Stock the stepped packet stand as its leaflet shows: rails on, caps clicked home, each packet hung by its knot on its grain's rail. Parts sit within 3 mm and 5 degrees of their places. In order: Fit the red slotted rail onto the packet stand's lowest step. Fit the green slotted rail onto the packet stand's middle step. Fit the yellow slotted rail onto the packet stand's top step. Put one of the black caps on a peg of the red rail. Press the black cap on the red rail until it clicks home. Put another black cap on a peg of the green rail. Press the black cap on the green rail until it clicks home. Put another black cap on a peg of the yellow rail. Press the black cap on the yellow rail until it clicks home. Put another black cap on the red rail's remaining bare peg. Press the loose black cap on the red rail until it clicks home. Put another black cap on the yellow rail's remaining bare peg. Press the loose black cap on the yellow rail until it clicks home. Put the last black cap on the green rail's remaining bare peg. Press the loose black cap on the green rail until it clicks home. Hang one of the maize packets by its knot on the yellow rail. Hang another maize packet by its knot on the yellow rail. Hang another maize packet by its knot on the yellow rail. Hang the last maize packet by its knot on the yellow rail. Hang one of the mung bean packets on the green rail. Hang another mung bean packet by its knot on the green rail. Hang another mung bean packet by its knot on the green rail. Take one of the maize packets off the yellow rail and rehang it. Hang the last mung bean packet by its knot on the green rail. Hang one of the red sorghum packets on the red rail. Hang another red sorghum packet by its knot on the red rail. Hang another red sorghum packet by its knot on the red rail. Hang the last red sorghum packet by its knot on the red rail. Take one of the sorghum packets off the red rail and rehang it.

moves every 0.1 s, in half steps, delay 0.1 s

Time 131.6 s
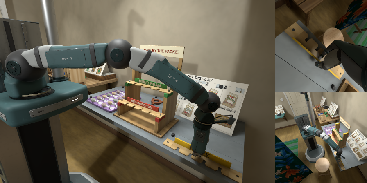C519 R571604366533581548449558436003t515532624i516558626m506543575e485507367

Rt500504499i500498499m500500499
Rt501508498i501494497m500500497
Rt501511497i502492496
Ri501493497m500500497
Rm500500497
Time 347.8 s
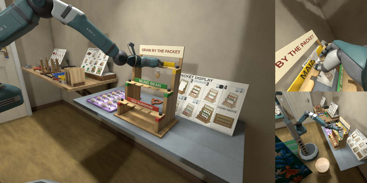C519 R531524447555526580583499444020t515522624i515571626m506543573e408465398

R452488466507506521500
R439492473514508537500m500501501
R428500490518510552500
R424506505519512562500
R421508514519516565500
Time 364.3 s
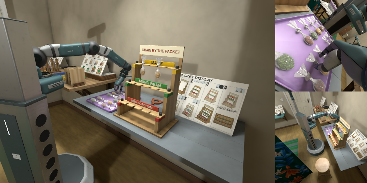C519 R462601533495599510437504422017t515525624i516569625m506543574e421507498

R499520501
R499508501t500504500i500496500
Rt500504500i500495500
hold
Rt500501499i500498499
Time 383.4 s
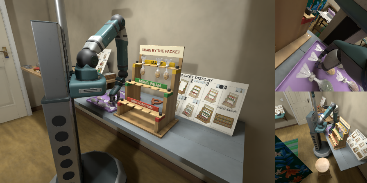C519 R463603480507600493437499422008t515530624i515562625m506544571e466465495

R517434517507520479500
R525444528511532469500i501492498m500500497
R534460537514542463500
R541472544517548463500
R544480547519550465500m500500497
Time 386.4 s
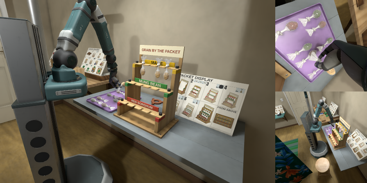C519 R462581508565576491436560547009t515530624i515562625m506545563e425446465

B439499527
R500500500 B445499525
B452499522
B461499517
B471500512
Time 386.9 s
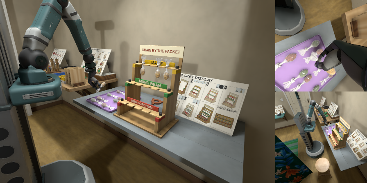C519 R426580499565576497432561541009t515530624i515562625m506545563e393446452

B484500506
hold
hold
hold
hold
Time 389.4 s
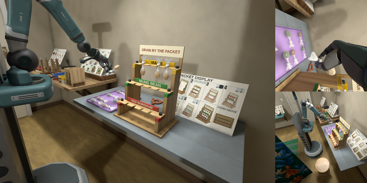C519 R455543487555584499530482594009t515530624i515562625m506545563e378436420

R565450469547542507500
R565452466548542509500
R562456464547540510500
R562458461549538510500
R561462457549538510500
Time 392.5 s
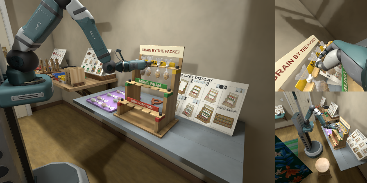C519 R519523454564500576576497436009t515530624i515562625m506545563e418452422

R507506507t500499500i500501500
R503504503t500497500i500503500
Rt500495500i500505500
Rt500492500i500508500m500498503
Rt500495500i500506500m500497505
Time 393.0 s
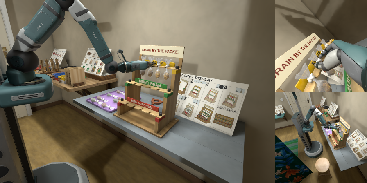C519 R520524456564500577577497436013t515527624i515565625m506545563e419454423

Rt500498500i500503500m500499509
hold
Rm500501506
Rm500500502
Rm500500502
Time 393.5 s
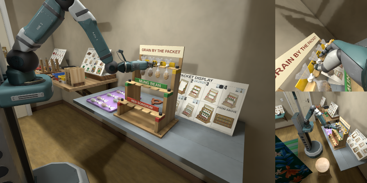C519 R520524456564500577577497436019t515523624i515571625m506543572e419454423

hold
hold
R499500499
R487498487500502500500
R475490474500504500500
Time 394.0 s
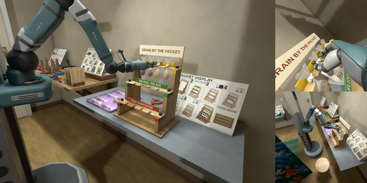C519 R520524456564500577577497436019t515523624i515571625m506543574e419453423

R466462474503504503500
R463432483507502507500
R465406501510498513500
R467390521510494518500
R467386535510492524500
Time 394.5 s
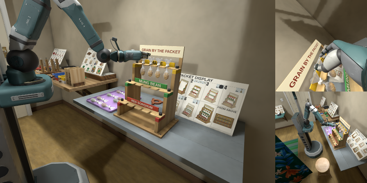C519 R511508452564500577576506436019t515523624i515571625m506543574e403443419

R466392542511492528500
R469404551510492535500
R474420559508490542500
R481440566504492547500
R487456572500492551500
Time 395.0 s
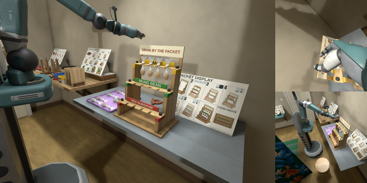C519 R503482466556512582574536443019t515523624i515571626m506543574e375436413

R491474579498494555500
R492490586495496558500
R492508589491498559500
R488524590488502562500
R484546586486506562500
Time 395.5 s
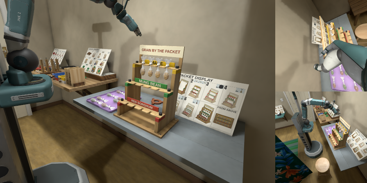C519 R500480487540541582547568444019t515523624i515571626m506543574e382437418

R480566579484512558500
R477584565483516554500
R474596551480518551500
R476604535477520545500
R477610522476520541500
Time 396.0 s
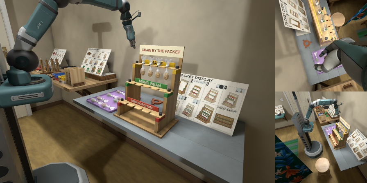C519 R494501504522569569500571429019t515523624i515571625m506543574e404448436

R477612511474518537500
R479614504474518534500
R479616498473518532500
R477616491472518531500
R477616486472518528500
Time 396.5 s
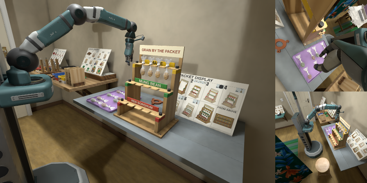C519 R487533505506588547466546418019t515523624i515571626m506543574e419464450

R477614483473516524500
R477614480474516522500
R479616476473516521500
R478616472473516518500
R475614469476516515500
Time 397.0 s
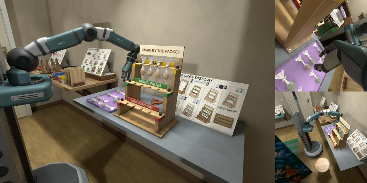C519 R481565499491597523445514418019t515523624i515571626m506543574e429485459

R473606467477514514500
R476594467480514511500
R482570476484510507500
R486546483489506506500
R492524491494504503500
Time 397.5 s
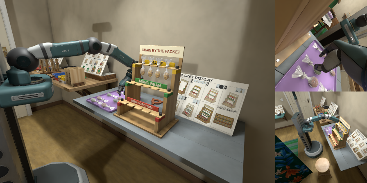C519 R474590491482598506435493424019t515523624i515571626m506543574e434503462

hold
hold
hold
R499514501t500503500i500496500
R496530501500498500500t501507499i501493499m500500498
R494544503t500502500i500497500m500501500
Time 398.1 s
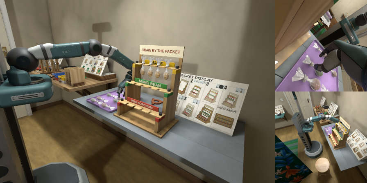C519 R473593490482598505435491425019t515523624i515571626m506543574e435506462

R494552503t500504500i500495500
R496546501
R496532501t500503500i500495500m500500501
R497516500t500503500i500495500
Rt500503500i500495500
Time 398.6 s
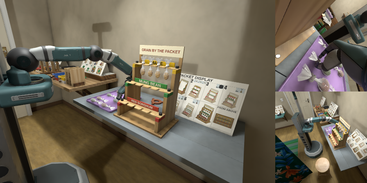C519 R472604490481598504435491424010t515529624i516563626m506544574e435514463

Rt500502500i500497499
Rt500506499i501494498m500500498
Rt501508498i502492497m500500497
hold
R500498500t500510497i501491497m500500497
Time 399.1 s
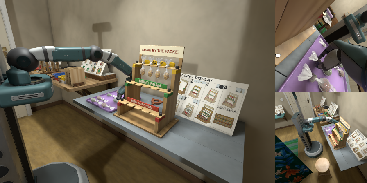C519 R472605490482598504435491424008t515529624i516561625m507544573e435514463

R500482500m500500497
R504460501501500499500t501510498m500500497
R520438511509498494500m500500497
R539426526514496489500
R556424537520494483500m500500497
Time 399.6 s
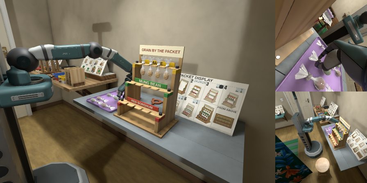C519 R474597492484598507436495424008t515530624i515561625m507544568e434508463

R569424547526492478500
R572422547528492475500m500500497
R569418544527492473500
R566414541527492473500
R563410539526492472500m500501498
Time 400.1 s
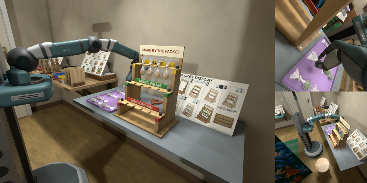C519 R492575504503596529443525422008t515530625i515561625m507544565e434500461

R559408534526492472500
R558402533524492470500
R554400529524492470500
R551400526523492469500
R547396521523492469500
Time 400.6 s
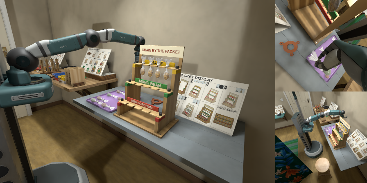C519 R509549514524583550460556427008t515530625i515561625m507545563e433491458

R544394519521492468500
R541394513523492466500
R537392509521494465500
R531388503521494465500
R528390497520494463500
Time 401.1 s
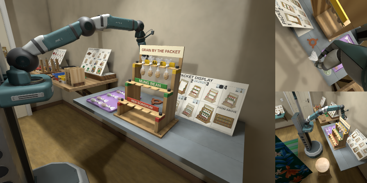C519 R522519519542560568486578439008t515530625i515561625m507545563e428476452

R523392489520494461500
R517394477519494459500
R509398460516492456500
R500408446513492453500
R495422429509492452500
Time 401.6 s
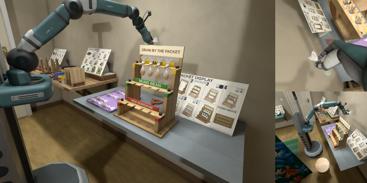C519 R528488515553529579522586454008t515530625i515561625m507545563e416457441

R492434418503494449500
R491442411497496449500
R489446407493498450500
R485446405492500449500
R479448408492504449500
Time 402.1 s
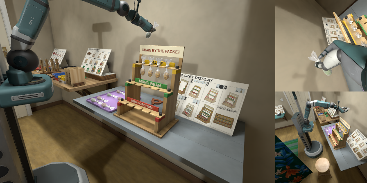C519 R525469493556502583561566457008t515530625i515561625m507545563e397442425

R469456409493506450500
R458466409493508450500
R450488409493510450500
R444514412492512455500
R447546420490514462500
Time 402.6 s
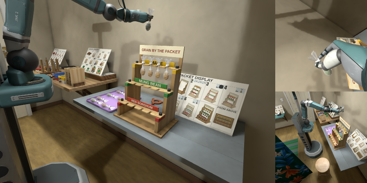C519 R514458469557482580581527448008t515530625i515561625m507545563e381436415

R454574428487514470500
R469598440487512482500
R485612453486512491500
R496620462484510501500
R503624466484510507500
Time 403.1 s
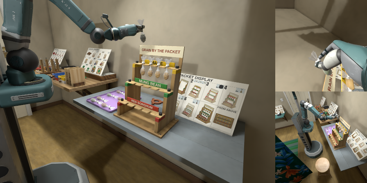C519 R503479450562478576577500437008t515530625i515561625m507545563e383437414

R506622469484508510500
R507622473484508513500
R506622475486506514500
R504622476484506515500
R502620476484506518500
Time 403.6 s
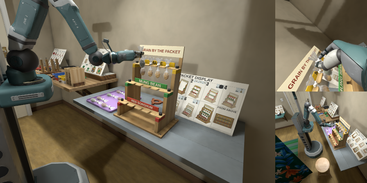C519 R504513442569496572572498431008t515530625i515561625m507545563e403443417

R499618476486506520500
R494612477486504517500
R492600480487504515500
R490576484491502511500
R492550489494502508500
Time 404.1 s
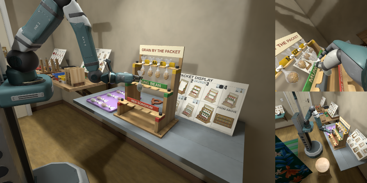C519 R503545436571516569570500428008t515530625i515561625m507545563e422455417

R496524493
hold
R500500500499500501500t500510497i501492498
hold
hold
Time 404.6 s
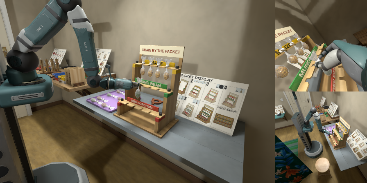C519 R502552434570521568569500428008t515530625i515561625m507545563e425458417

R508498509497498503500
R515496518493496504500
R520496523494494503500
R518500524
R518500521500496500500
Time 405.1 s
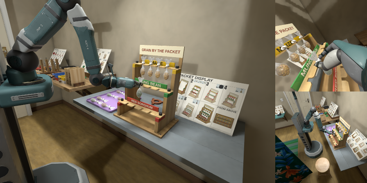C519 R505551438568525569571499430008t515531624i515562626m507545563e424457418

R517500520500496500500t501507498i501493498
R511502514t500502499i500498499
R506506509t500499500i500501500
R503506503t500497500i500503500
R501502501t500495500i500505500
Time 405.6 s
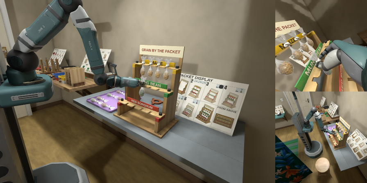C519 R509552442566525571573499432009t515530624i515563625m507545563e426458420

Rt501492500i500509500m500499505
Rt501495500i500506500m500499504
Rm500500506
Rm499500506
Rm499500506
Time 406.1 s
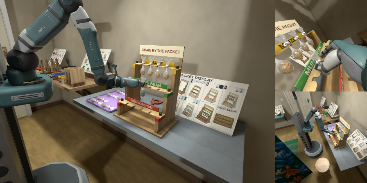C519 R509552442566525571573499432020t515523624i515571626m507544567e426459420

Rm500500502
Rm500500502
Rm500500502
R499500499
R486496486500502500500
R473490473500504503500m500500501
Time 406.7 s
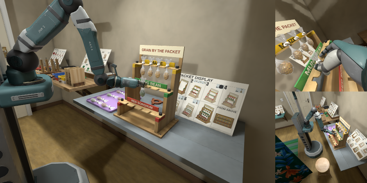C519 R508552442566525571573499432020t515523624i515571626m506544574e426459420

R454490470504506518500
R439494478508506537500
R431506495512506552500
R429518514518508564500
R431526529521510569500
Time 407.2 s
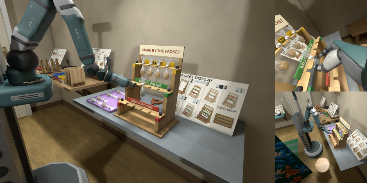C519 R493553437561539569565527429020t515523624i515571626m506544574e411447417

R429530542519512571500
R426534550519516568500
R425536558517520562500
R423534562515524555500
R423532559510524547500
